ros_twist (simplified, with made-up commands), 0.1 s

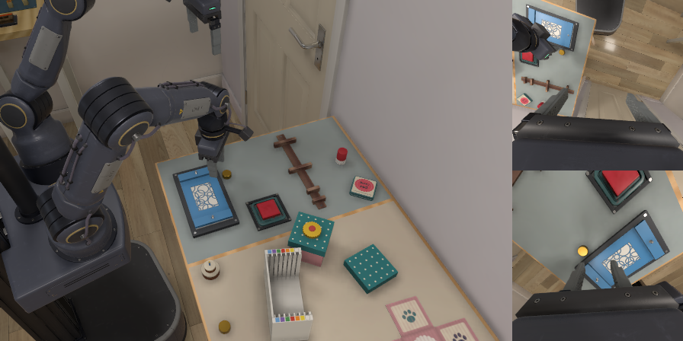R 427 -176 932, 0 0 -100, -73 -68 0, 47. L 521 20 1177, 0 0 -100, 0 100 0, 110. Base. Camera 101 -877 1794, 35 55 -76, 84 -54 0

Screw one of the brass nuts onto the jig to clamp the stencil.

right_twist: {linear: {x: 0.059, y: 0.026, z: -0.006}, angular: {x: 0.01, y: 0.03, z: 0.68}}
right_gripper: {position: 0.042}
left_twist: {linear: {x: 0.000, y: 0.000, z: 0.000}, angular: {x: 0.00, y: 0.00, z: 0.00}}
left_gripper: {position: 0.110}
cmd_vel: {linear: {x: 0.000, y: 0.000}, angular: {z: 0.00}}
